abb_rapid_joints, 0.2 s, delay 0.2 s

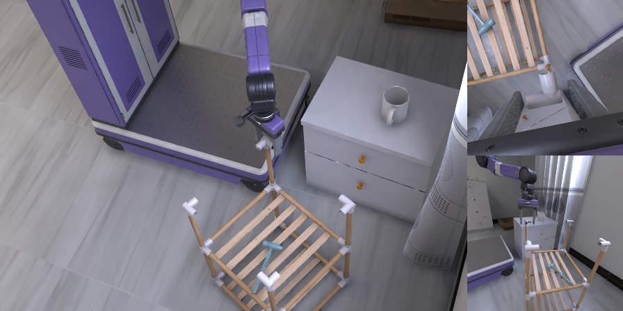R joints 136 2 -72 81 1 -82 49, 458 -340 531, -1 0 -100, -92 40 1, 69. Torso joints 442. Camera 959 -1265 2018, -32 47 -82, 91 39 -13
MoveAbsJ [135.8,1.6,-71.6,81.0,1.0,-81.6,49.3], vmax, fine, tool0;
g_MoveTo 69.5;
Set_torso [441.9];

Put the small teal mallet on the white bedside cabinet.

MoveAbsJ [131.8,5.6,-71.7,86.1,4.2,-86.5,51.0], vmax, fine, tool0;
